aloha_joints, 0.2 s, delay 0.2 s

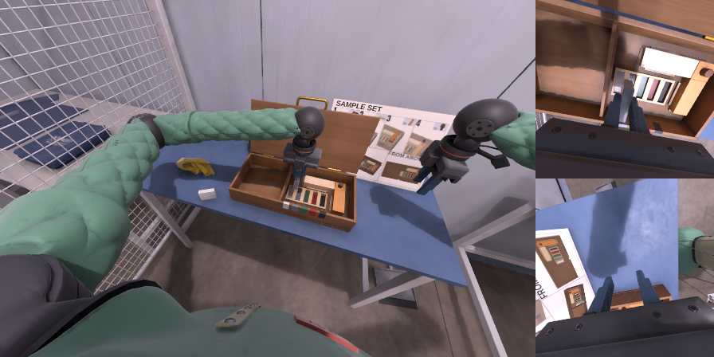R joints 75 74 -71 131 89 -96 153, 566 -365 179, 0 0 -100, -99 11 0, 40. L joints 75 31 -80 123 80 -99 83, 584 -6 121, 0 1 -100, -12 -99 -1, 15. Torso joints 682. Base. Head 12 48. Camera 140 11 589, 65 14 -74, 20 -98 0
[1.315, 0.543, -1.398, 2.145, 1.403, -1.724, 1.444, 0.14, 1.303, 1.293, -1.245, 2.286, 1.552, -1.671, 2.664, 0.36, 0.682, 0.000, 0.000, 0.000, 0.202, 0.830]

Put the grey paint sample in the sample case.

[1.270, 0.517, -1.442, 2.123, 1.330, -1.686, 1.453, 0.00, 1.303, 1.292, -1.245, 2.286, 1.552, -1.671, 2.665, 0.36, 0.682, 0.000, 0.000, 0.000, 0.202, 0.830]
